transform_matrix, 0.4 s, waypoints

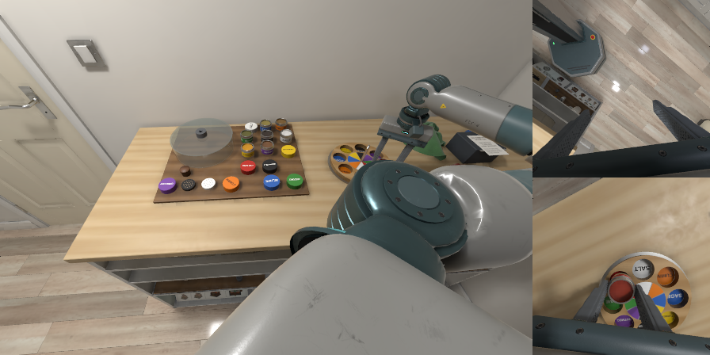R 105 -704 73, 0 0 -100, 99 16 0, 54. L 378 423 273, 0 0 -100, 0 100 0, 128. Base. Head -51 49. Camera 100 -61 574, 42 -51 -75, -77 -64 0
right matrix: -0.163 0.987 0.000 0.105 0.987 0.163 0.001 -0.704 0.001 0.000 -1.000 0.073; gripper: 0.054
left matrix: -1.000 -0.001 -0.001 0.378 -0.001 1.000 -0.001 0.423 0.001 -0.001 -1.000 0.273; gripper: 0.128
base: 0.000 0.000 0.000
head: -0.881 0.848

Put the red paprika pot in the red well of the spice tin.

right matrix: -0.162 0.987 -0.004 0.102 0.987 0.162 -0.001 -0.705 0.000 -0.004 -1.000 0.073; gripper: 0.045
left matrix: -1.000 -0.001 -0.002 0.379 -0.001 1.000 -0.001 0.422 0.002 -0.001 -1.000 0.273
head: -0.872 0.848
